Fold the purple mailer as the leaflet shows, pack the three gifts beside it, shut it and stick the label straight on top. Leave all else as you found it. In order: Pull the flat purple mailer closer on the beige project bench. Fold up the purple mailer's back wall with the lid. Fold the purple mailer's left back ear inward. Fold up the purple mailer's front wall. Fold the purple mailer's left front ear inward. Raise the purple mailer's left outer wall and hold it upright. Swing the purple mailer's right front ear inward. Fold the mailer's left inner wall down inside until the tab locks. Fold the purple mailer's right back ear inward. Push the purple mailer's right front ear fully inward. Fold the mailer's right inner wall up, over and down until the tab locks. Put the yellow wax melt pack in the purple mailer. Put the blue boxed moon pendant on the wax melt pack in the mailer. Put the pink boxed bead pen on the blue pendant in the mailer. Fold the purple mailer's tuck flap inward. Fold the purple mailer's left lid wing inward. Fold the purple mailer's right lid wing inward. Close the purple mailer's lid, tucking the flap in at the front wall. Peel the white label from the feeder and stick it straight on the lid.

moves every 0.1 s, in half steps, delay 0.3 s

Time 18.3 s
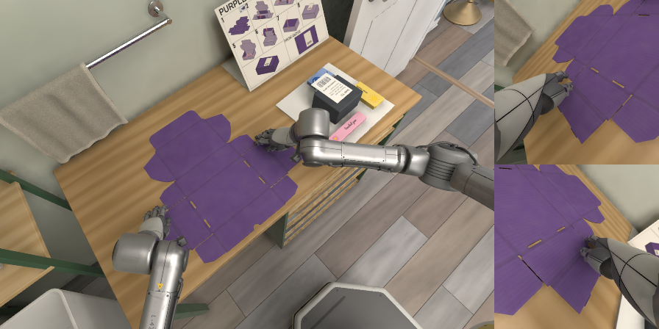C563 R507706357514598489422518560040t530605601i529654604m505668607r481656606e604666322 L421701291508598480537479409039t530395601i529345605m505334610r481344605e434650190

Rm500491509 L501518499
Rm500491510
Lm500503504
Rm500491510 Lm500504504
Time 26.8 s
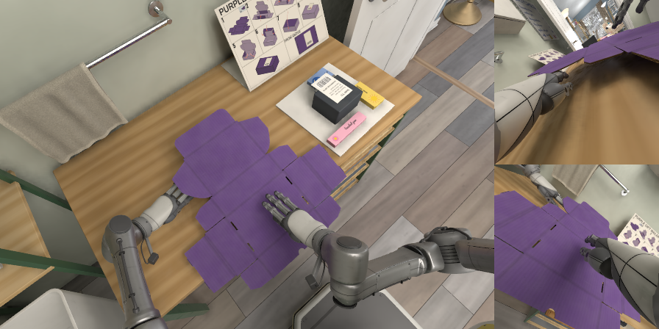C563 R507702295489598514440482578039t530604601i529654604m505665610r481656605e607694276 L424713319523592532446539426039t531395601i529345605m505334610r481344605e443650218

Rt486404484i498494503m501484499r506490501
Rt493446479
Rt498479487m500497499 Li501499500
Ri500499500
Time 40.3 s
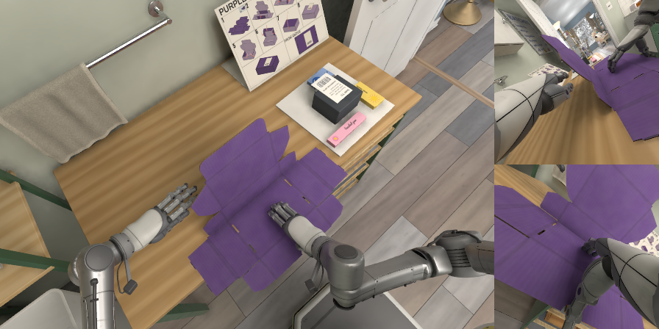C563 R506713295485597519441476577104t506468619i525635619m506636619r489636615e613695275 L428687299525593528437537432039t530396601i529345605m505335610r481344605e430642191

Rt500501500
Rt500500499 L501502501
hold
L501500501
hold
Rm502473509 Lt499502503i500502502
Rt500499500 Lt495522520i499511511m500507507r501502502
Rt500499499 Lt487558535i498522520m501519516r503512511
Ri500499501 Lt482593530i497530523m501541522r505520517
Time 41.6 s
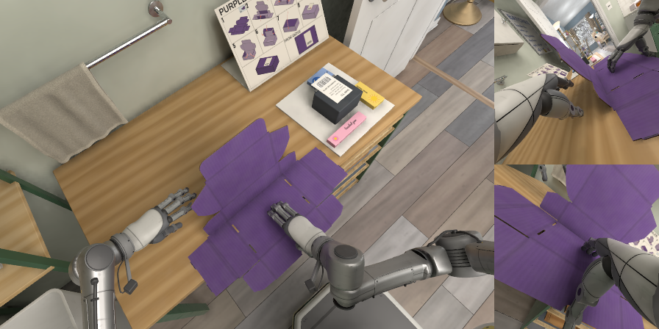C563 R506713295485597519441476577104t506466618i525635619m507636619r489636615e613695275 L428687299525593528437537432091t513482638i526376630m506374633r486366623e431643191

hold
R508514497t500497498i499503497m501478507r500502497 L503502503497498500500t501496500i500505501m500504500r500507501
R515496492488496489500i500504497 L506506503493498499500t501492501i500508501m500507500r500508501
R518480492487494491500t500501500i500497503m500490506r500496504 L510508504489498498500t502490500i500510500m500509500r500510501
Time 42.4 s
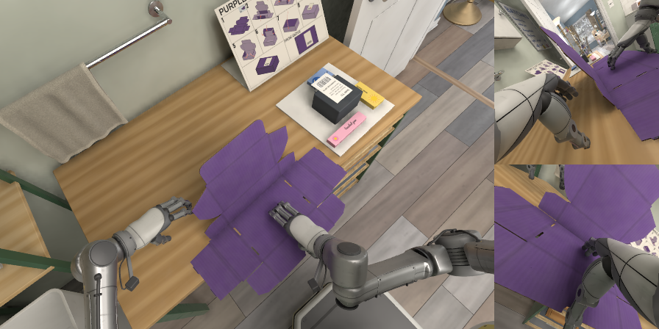C563 R509709294489598514438482577104t506466618i525633621m507627625r489633618e612695275 L429689300526594522439534428084t511498634i525399635m506397635r489397632e430642192

R494480513488500489500i500488507m500490507r500489507 L511510502487498499500t502489500i500510500m500511500r500510500
R494480513488500489500i500493504m500494503r500493504e462490527 L510510501487498499500t501491500i500510500m500511500r500511500
R494480513487500491500i500494504m500494503r500496503e465486536 L511510502489498498500t500493500i500504500m500502500r500506500
R494478513487500491500t499510506i500493502m500496500r500497502e464484537 L511510502489498498500t500502500m501500500r500501500
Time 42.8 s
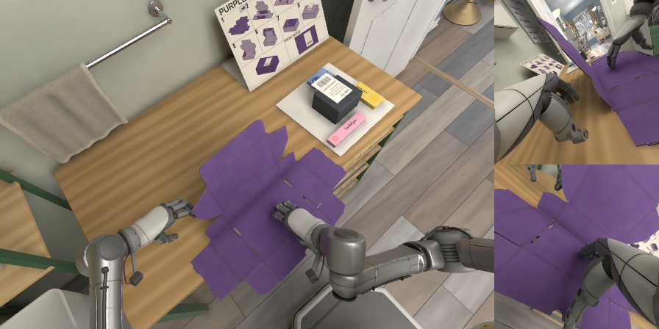C563 R508704296497600505437494577104t506465617i525619632m507619633r489619628e605694277 L431692300527595514440528425057t513485634i525412636m506411635r489411631e430641195

R494480513490500491500t500501501i500498501m500499501r500499500e466482537 L511508502489498498500t500501500i500502500m500502500r500501500
R494480513490500491500t500503503i500499500m500499501r500498501e468482536 L511510502487498499500t500495499i500505499m500503499
R495480514490500491500t500503504i500504499e468480536 L511510502487498499500t501480497i499511498m500506499r500502500
R495480514487500491500t501509506e469478534 L511510502489498498500t500499500i501500500m500501500
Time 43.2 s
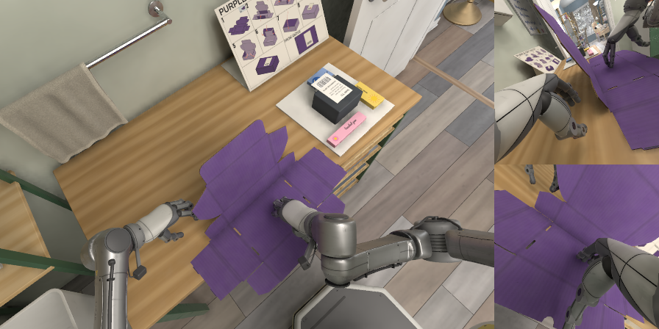C563 R507700298503600496437506577104t507469621i524609636m507613634r489614631e598691284 L433694300529596506442523422050t513482634i525417636m507416635r489416631e431641198

R495480514488500489500t501511506i500501500e469478534 L511508502489498498500i500497501
R494482513490500491500t501510504e472478531 L511510502489498498500
R495486512490500491500t501509503e475478531 L511510502487498499500i500498500
R496496510490500493500t501508504e486482528 L511510502487498499500
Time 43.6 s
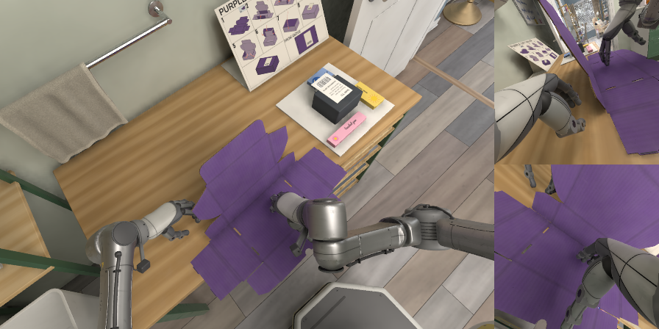C563 R505697301511599487438517576104t507477627i525613635m507613636r489613632e592686291 L435696300530595498443516419040t514476634i525421635m506419635r489418631e431641201

R500508506t501506503e501488523 L511508502489498498500
R501518501t500504503e512496514 L510508501489498498500
R503522500t500509502i500494502m500497500 L513510501489498498500
R504522498t500522503i500487503m500493500 L510508501490498499500
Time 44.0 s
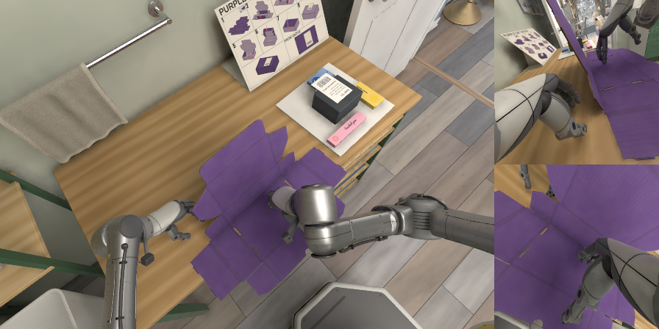C563 R504696303516597481439525575104t508487631i525612635m507613636r489613632e589683297 L437699300532594490445510417044t514479634i525419635m506419635r489418631e432640205

R503522500t500501500i500501499m500501499
R503518500i500506498m500503500 L509494487503500503500
Rm500505501 L518490462512500505500
Ri500505499m500507501 L530490446522498509500
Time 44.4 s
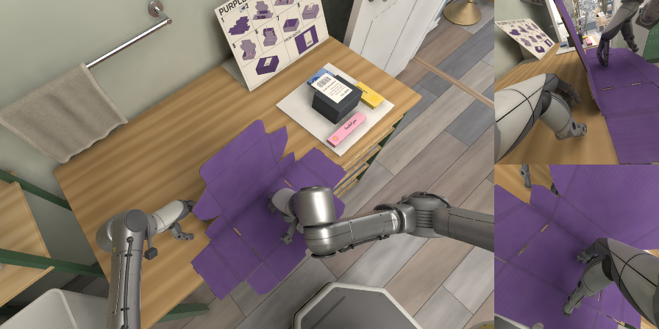C563 R504700303515597482438524575089t510501635i524604637m507608635r489613632e592683297 L438701300533593485446505416044t514479634i525419635m506419635r489418631e433640207

Ri500501500m500508501 L541492443532496513500
Rm500509501 L553494448540494515500e500520373
L557496455548494519500
Rm501510501 L558496463552496520500
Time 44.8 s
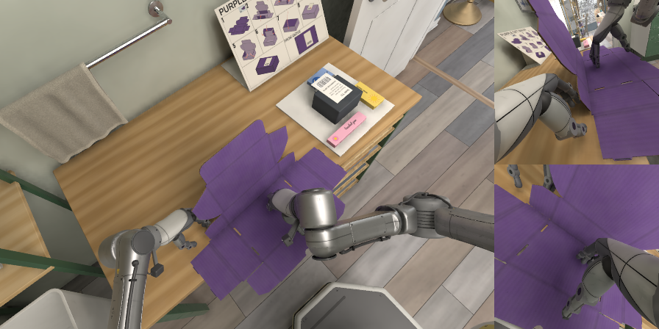C563 R504700303514598483438522576104t509491633i525613635m506608635r489613632e592684297 L443699292527596498446513417045t514479634i525419635m506419635r489418631e430643189

Rm501511500 L555496472553498522500
Rm501515500 L559498483548504522500
Rm502518499 L568504494535512521500
Rm502520499 L574506511514512523500i502493501
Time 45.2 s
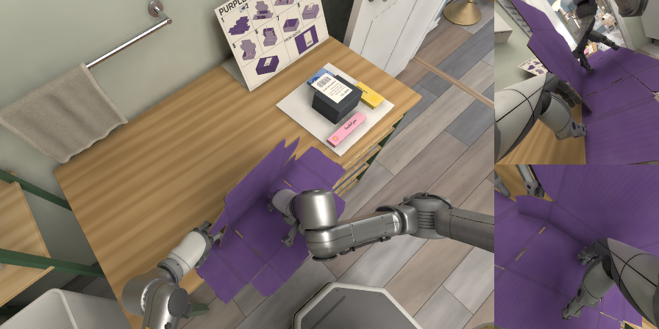C563 R504700303514598483438522576102t509490633i525612635m506604636r489613632e592684297 L453698285512594533446534423043t514479634i524422635m506419635r489418631e434648164

Rm503521498 L572502528494502524500
Rm504522498 L567500545478488524500i503490501
Rm505520497 L557498557470470521500i503489501
Rm505519497 L551500563471460517500i504488501
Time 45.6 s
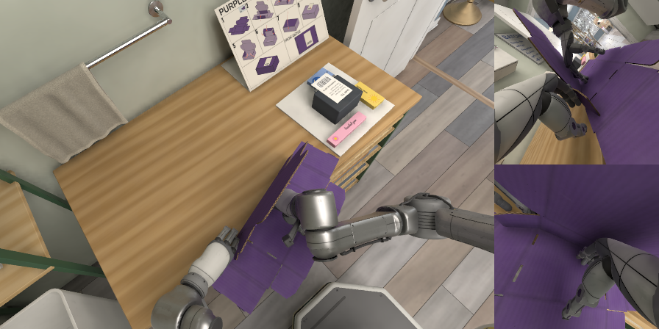C563 R504699303513598484439521576104t509490633i525612635m504608636r489613632e592684297 L465698286500589545436535431042t514479634i523425635m506419635r489418631e440656162

Rm506519497 L543504569477456514500i504489500
Rm506519497 L530512568482456511500i504493500
Rm506520496 L516518569486456509500
Ri501500500 L508518553492466506500t500498500i500498500
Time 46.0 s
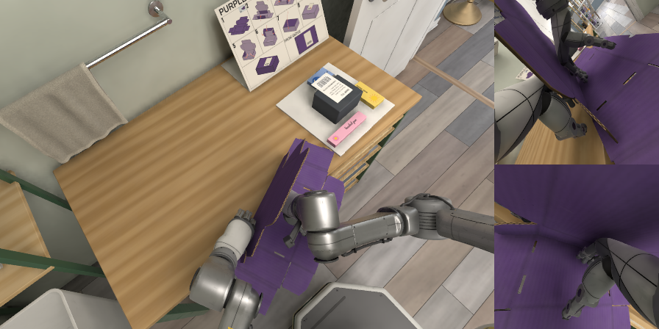C563 R505700303512598485439520577104t509490633i525612635m505611636r489613632e593684297 L473697297483595525453515413046t514480634i525415636m506419635r489418631e451672181

L513514531495482506500t501490499i497506499m500502499
Rm508506499 Lt501482497i497512499m500504499
Rm508498502 L510506509492492509500t502477495i497515498m500506499
Ri499500500m509494503 Lt499507501i500501500m500498501
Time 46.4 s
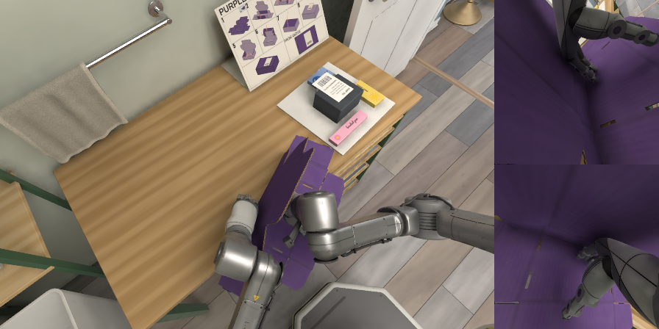C563 R504700303512598485440520577104t509490633i525612635m503628632r489613632e593684296 L474700306479596518472511405046t514478634i527413635m506419635r489418631e460678192

Rm509491503 Lt497516503i500496501
Rm509489503 Lt496520503
Rm509486504 Lt498512501
R501514496m508484504
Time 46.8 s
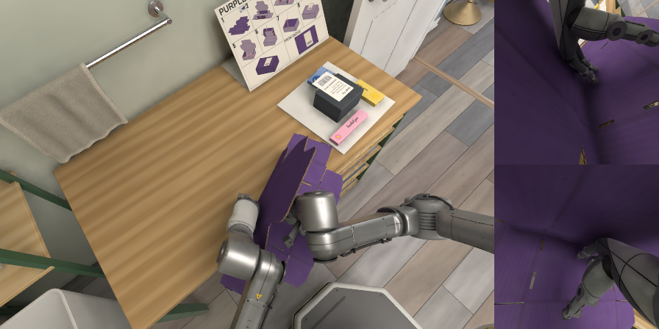C563 R504700303512598485440520578104t509490633i525612635m504628632r489613632e593684296 L474700306478596519471512405039t514475634i525420635m506420635r489418631e460678192

Rm507483504
Rm506482503 Lt500499500
Rm505482503 Lt500497500
Rm504483503 Lt501496500
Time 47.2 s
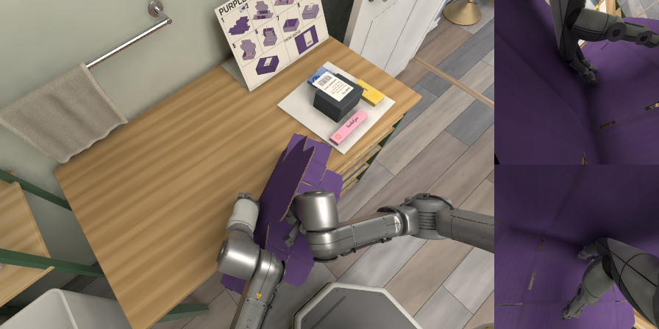C563 R504700303512598485440519578104t509490633i525612635m508622634r489613632e593684297 L474700306478596519471512405052t512487635i525419636m506419635r489418631e460678192

Rm502484503 Lt501495500
Ri501500500m502485502 Lt501495499
Rm501487502 Lt501495499
hold
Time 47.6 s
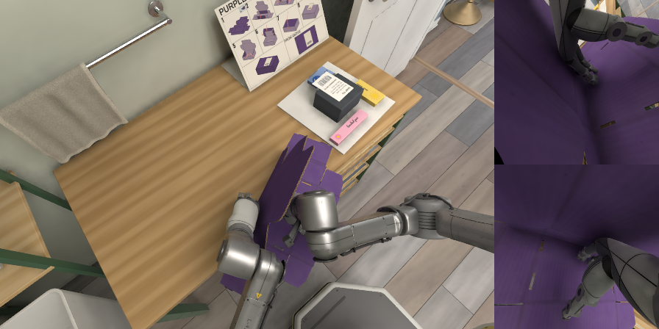C563 R504700303512598485439519577104t509490633i525612635m510613635r489613632e593684297 L474700306478596518471512405049t513484635i525419636m506419635r489418631e460678192

Rm499491503 L507502493493502507500t500497500
Rm498491503 L504494460499522507500
Ri499500500m500494503 L492488431507538504500
Rm500499502 L475486423518546498500
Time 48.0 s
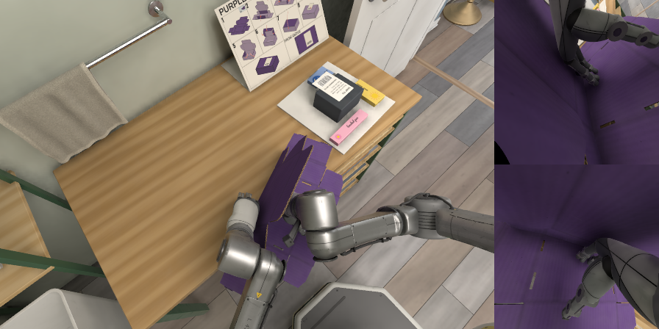C563 R504700303512598484438520576104t509490633i526612635m511608635r489613632e593684297 L475699305479596518469511405045t514479634i525419636m506419635r489418631e459677192

Rm499503502 L457490431524546489500t500501500e431426391
Rm499507501 L442496445527540482500e429406403
Rm499509501 L426496460523524478500
Rm498511501 L410492477510504474500t500501500
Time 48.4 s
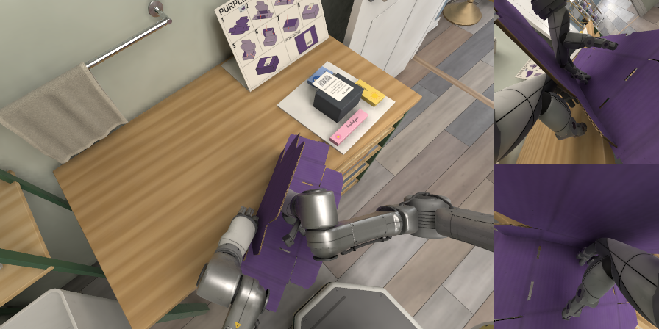C563 R504700303513598484438521576100t509490633i525612635m510601636r489613632e593684297 L471697292488593534443522421043t514478634i524419636m506419635r489418631e446666172

Rm498514500 L403488490499496469500e460436496
Rm497516500 L405484495496504466500e484478515
Rm497518499 L411478497500512465500e500510533
Rm497519499 L417476517505516462500e506526565
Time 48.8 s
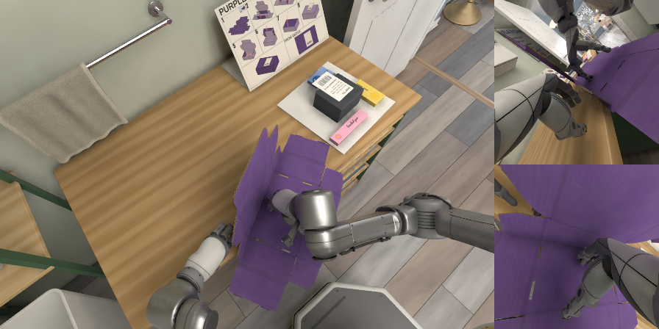C563 R504700303514598483438522575100t509490633i525612635m508602636r489613632e592684297 L454696287508590543442540429045t514479634i525419636m506419635r489418631e435649162

Rm497521498 L416480542511514461500e506528600
Rm497522497 L425488567515510465500
Rm497524497 L440494581517506472500
Rm498525496 L478498580512502481500
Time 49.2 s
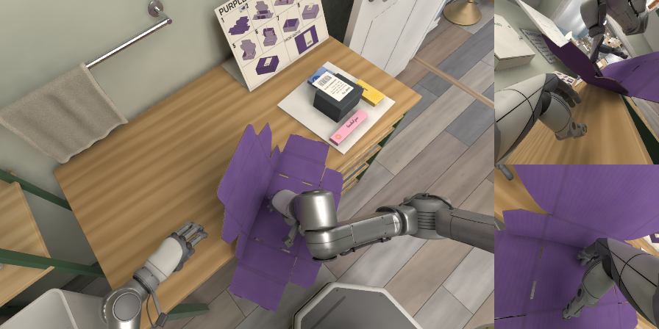C563 R504700302514598483438522575101t509490633i525612635m507604636r489613632e592684297 L437691290535582545448557436045t514479634i525419636m506419635r489418631e435652174

Rm498524496 L516500574506500487500
Rm499524496 L544498559501502496500
Rm499523496 L553494543497506500500e507500531
L552482512493514502500e495488512
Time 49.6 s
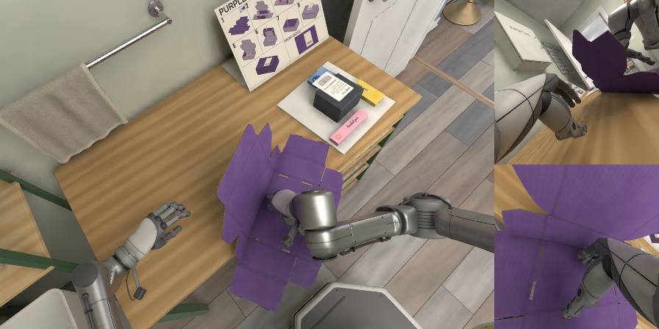C563 R504700303514598483438521575104t509490633i525612635m505610635r489613632e592684297 L431690306549571551457571443045t514479634i525419636m506419635r489418631e439655197

Rm500518497 L542472484490522502500
L534470471490524502500
Rm500513498 L530478470492524500500
Rm501509498 L527484473492522500500
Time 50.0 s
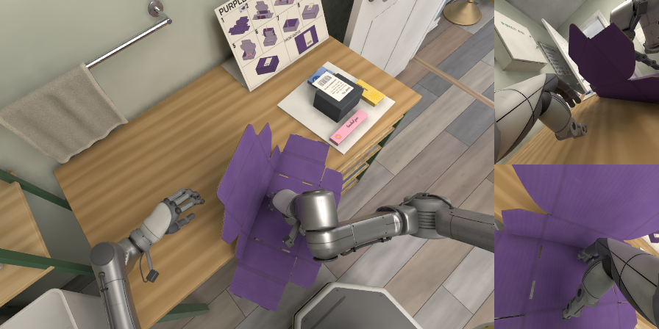C563 R504700303513598484438521576104t509490633i525612635m505619634r489613632e593684297 L441687309553573544452568445045t514479634i525419636m506419635r489418631e439654200

Rm501506499 L523488478492518500500
Rm501503500 L511494488
Rm501501501 L497500503500498500500
Rm501499501 L489504512503492500500
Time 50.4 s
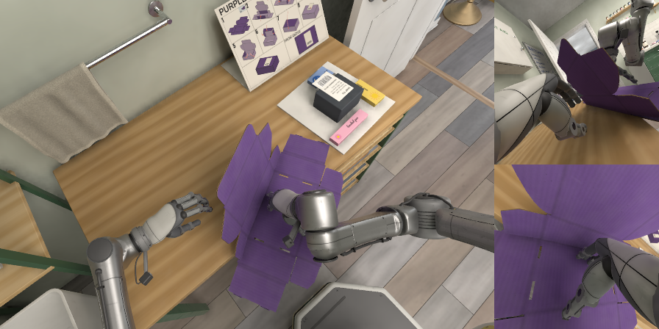C563 R504700303513598484438520576104t509490633i525612635m506623633r489613632e593684297 L447683303558575531443565449045t514479634i525419636m506419635r489418631e437651200

Rm501497502 L486504512504490498500
Rm501495502 L470502497504492498500
Rm501493503 L454502477503494500500
Rm501492503 L441502460501496501500e488486486
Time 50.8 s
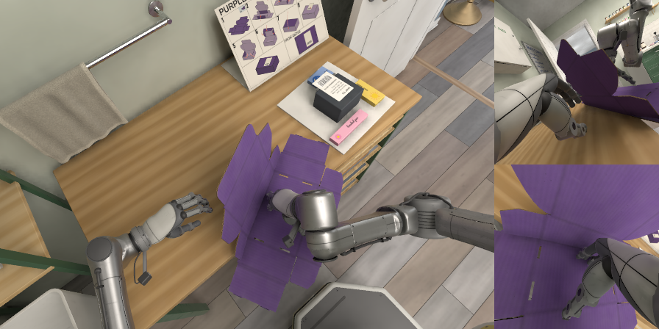C563 R504700303513598484438520576104t509490633i525612635m506622633r489613632e593684297 L445684304557575534445566448045t514479634i525419636m506419635r489418631e437651200

Rm501490503 L442502450501496501500e485484478
R503512500488500489500m501489503 L480500436496490510500
R500508503481500485500m501487504e478486515 L527502419490484520500
R501506501476500481500m501487504e475476531 L559502405489480527500
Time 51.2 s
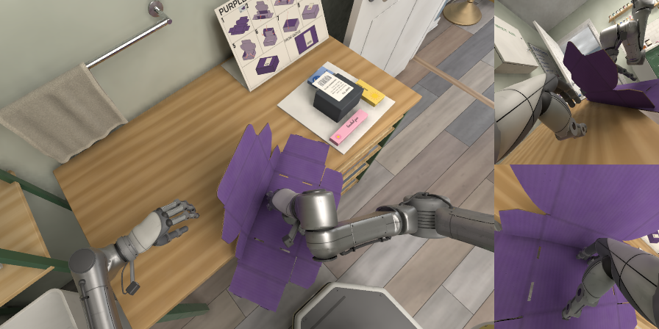C563 R504700303513598484438520576104t509490633i525612635m506621634r489613632e593684297 L434684297556574537447567447045t514479634i525419636m506419635r489418631e435649196

R500506503475500480500m501486504 L573502402491478527500
R500508506475498480500m501485504e471476525 L585508410493478526500
R500508503474498481500m501484504e477470531 L597514420497478521500
R503508503474500481500m501484504e479468535 L603516437501480517500
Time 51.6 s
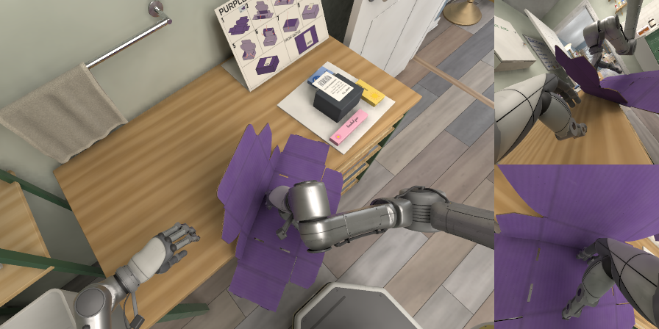C563 R503698305520595476441531574104t509490633i525612635m507619634r489613632e588680302 L441685279537585538445553435045t514479634i525419636m506419635r489418631e433647164

R501508501475500480500e479468532 L604518448504482514500
R500506503476500481500e479468529 L601518457505484510500
R502506504478500483500m500504499e483468528 L597514461506486508500
R502508504479500484500m500509498e484470526 L595514464508486510500
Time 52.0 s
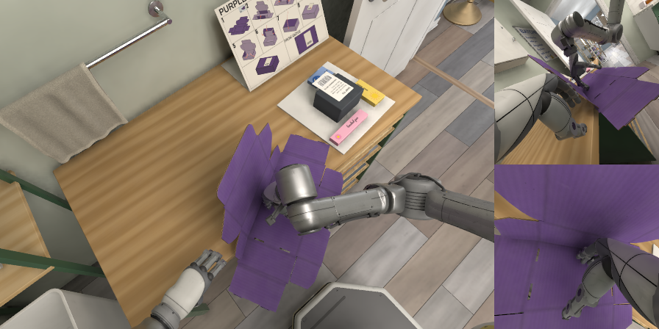C563 R502697306529589465444546569101t509490633i524613635m507603637r489613632e584673309 L460689265519589541449544427045t514479634i525419636m506419635r489418631e436638142

R502508504479500481500i501500500m500509498e481468526 L599520468508484512500
R502506504478500480500e479464529 L608530471509480514500
R504508501482500484500i502500500m499505499 L611540485512478516500
L610548500516478518500
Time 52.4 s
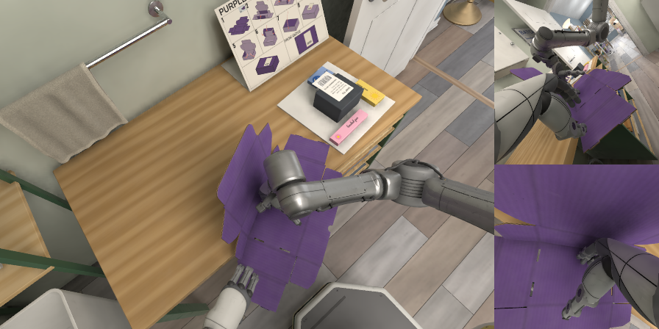C563 R501695307537581454449559563104t509490633i524612635m507609636r489613632e581666315 L482694256506588547454544423045t514479634i525419636m506419635r489418631e453654129

Rm499505499 L612552513516480518500
L610554516516482518500
Rm499505499 L580540513512488514500
Rm499505499 L537518507507494507500
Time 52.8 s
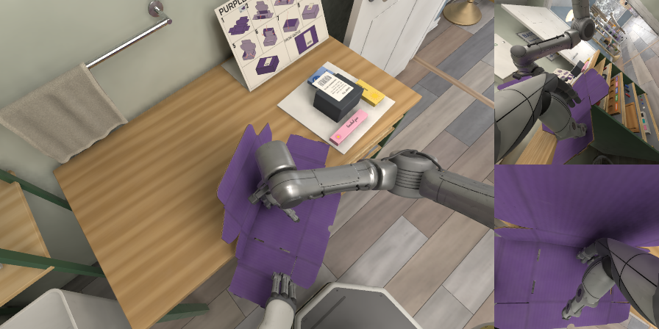C563 R500694307539578451451563560104t509490633i525612635m507611636r489613632e579663318 L501702256491583555461548422045t514479634i525419636m506419635r489418631e497680123

hold
Rm499505500
R505512494 L500500500
Ri501501499m500506499
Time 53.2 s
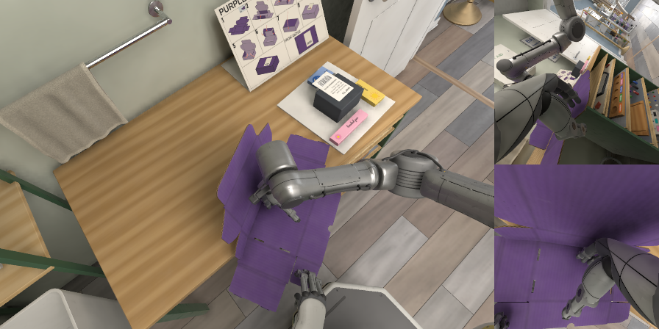C563 R501694307539578451451563560104t509490633i525612635m506611635r489613632e579663318 L511707258483579559462550422045t514479634i525419636m506419635r489418631e518683124

Ri501502499m500507499e499496501 L497498500498500496500
R507508495 L481494497494502486500
R507506495m500507500e500490508 L467488494490504475500
Re500492508 L460486493489504471500
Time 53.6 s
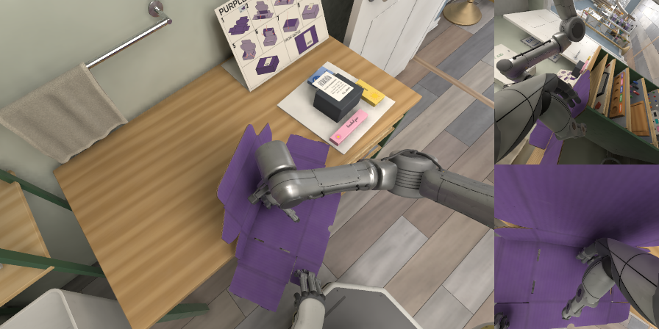C563 R500694307539578451451563560104t509490633i525610636m506611635r489613632e579663318 L511707258484579559463550422045t514479634i525419636m506419635r489418631e517683124

Ri500504499m499507501 L463486496489502474500
Rm500507501 L473490500492500485500
L478494504497502494500e465496509
R504510496500500500500m500508500e503498503 L472498504499506499500e449488505
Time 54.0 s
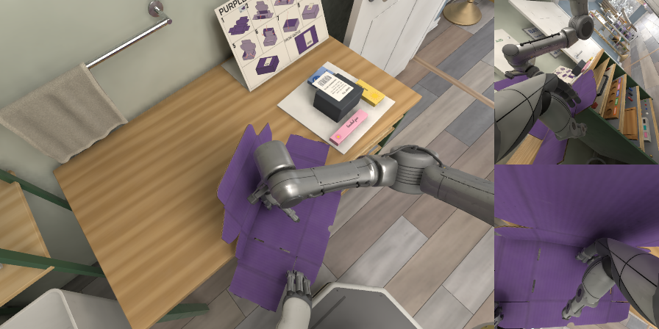C563 R500694307540577451451564560104t509490633i525609636m506612635r489613632e579661320 L504705257500585553470550419045t514479634i525419636m506419635r489418631e500681124

R500512494504500504500i499501500e507496507 L462498503500508500500e424476504
R498512493506500505500m500508500e510494509 L456498501500510500500e412466501
R497512492506500505500e509494511 L456500501500510500500e411462506
R498514493506500505500e509492511 L456500504500510500500
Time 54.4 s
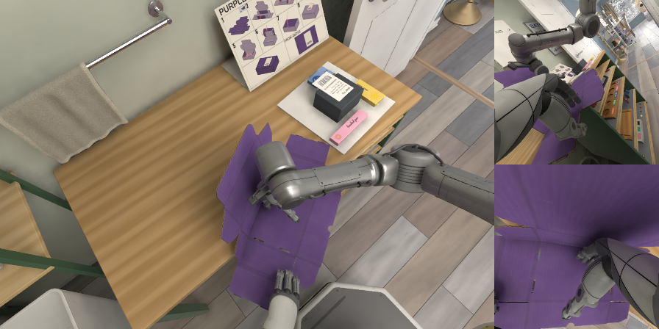C563 R500694307539580453450561562104t509490633i525612635m506612636r489613632e580660321 L498704257505586551469550419045t514479634i525419636m506419635r489418631e489678125

R497514494506500508500m501509499e510492509 L458500505500510500500
R497514494506500508500e510492509 L458498505500510500500t500501501
R498514496506500505500m502510499e508492510 L459500506501512501500
R497514494506500505500e505492510 L458500508501512501500
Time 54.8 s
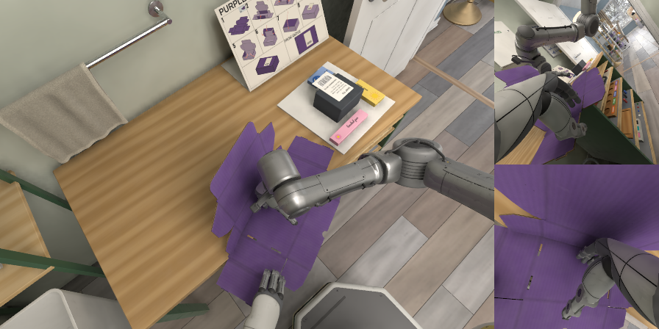C563 R498695307533585459446553566104t509490633i524613635m505611636r489613632e582658323 L489704258509586551464550422045t514479634i525419636m506419635r489418631e471669127

R497514494503500506500m501510499e505494507 L461500508499510501500
R501512496500500503500 L478498504
Rm502510498
Rm502511498
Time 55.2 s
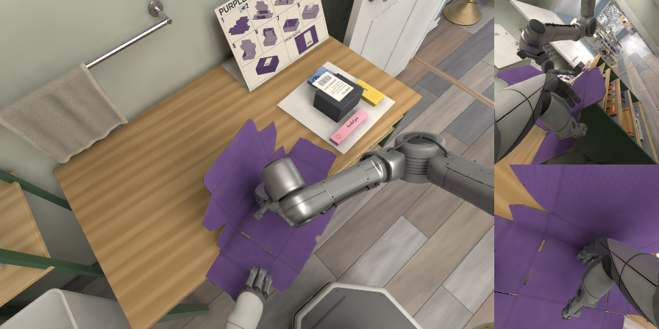C563 R496696306528590466444544570104t509490633i524613635m506612636r489613632e583655326 L481705259512586550458550425045t514480635i525419636m506419635r489418631e455658131

Lt500500499
Rm502510499
hold
R503510500497498500500 L492498503500502500500
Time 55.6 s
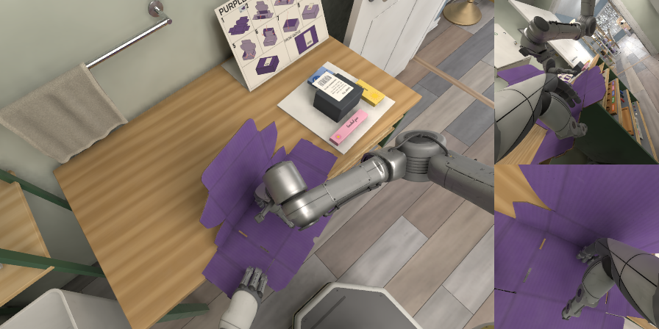C563 R496697306527590466444543570104t509490633i524613635m506613635r489613632e583655326 L480704259512586550457550425045t514480634i525419636m506419635r489418631e453656131

R503512500500498500500 L478498510497504500500
R500512500501498501500 L468500514494506500500
R500514500503500503500 L467500516494508500500t500501500
R501514501502500504500 L467500516494508500500
R501514501502500504500m500509500 L468498514494508503500
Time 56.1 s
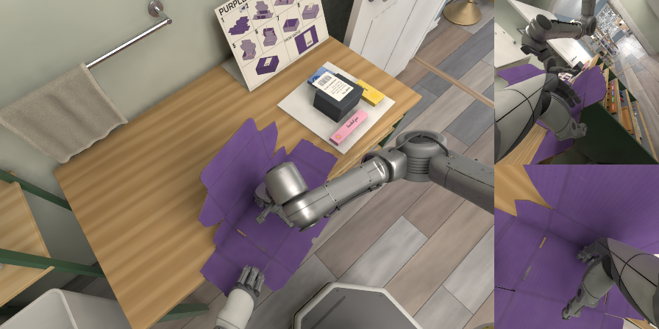C563 R496697307526591469443541571104t509490633i524613635m507613635r489613632e583655326 L476705261513587548455549425045t514480634i525419636m506419635r489418631e447651135

R501514501502500504500 L470498516494508503500
R503514500503500503500 L468498517494508503500t500500501e454444550
R503516500501500501500m499507500 L467500519493506502500e461452549
R503516500501500501500m499505500 L470498518494506500500e475470539
